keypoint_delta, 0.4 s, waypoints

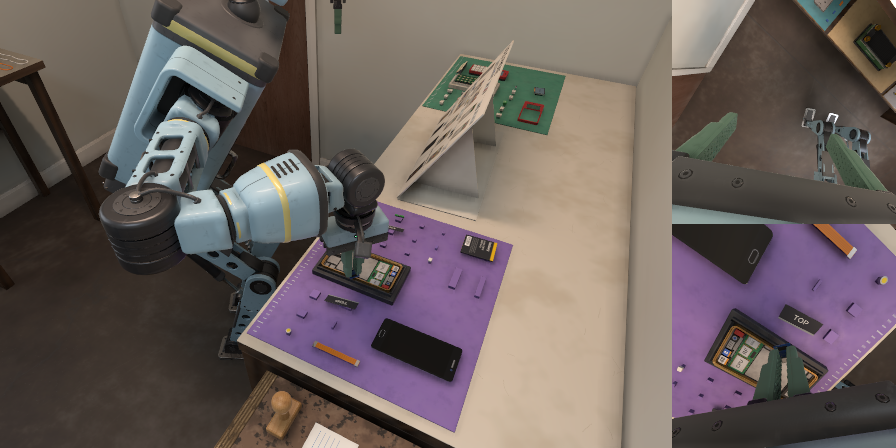R 31 623 555, 0 100 -1, -94 0 -35, 9. L 6 480 1451, 0 100 0, 1 0 -100, 110. Base. Camera 689, 0 68 74, 100 0 0

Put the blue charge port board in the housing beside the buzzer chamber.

R470503557485500511513500491 L500500500 B500500500
